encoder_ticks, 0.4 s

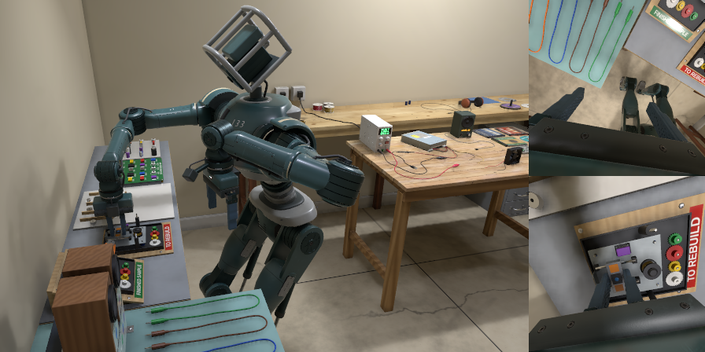R joints 88 21 -101 85 -91 79 -10, 487 -67 48, -1 -1 -100, -97 25 0, 23. L joints 127 79 -104 136 -68 101 -121, 283 289 232, 0 0 -100, 0 -100 0, 110. Torso joints 379. Base. Camera 647 1144 755, -45 -79 -41, -87 49 0
3046,2287,901,3021,1011,2947,1929,23,3497,2946,868,3598,1273,3195,667,110,379,0,0,2048

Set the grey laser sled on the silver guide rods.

3042,2285,899,3020,1008,2944,1930,19,3497,2946,868,3598,1273,3195,667,110,379,0,0,2048
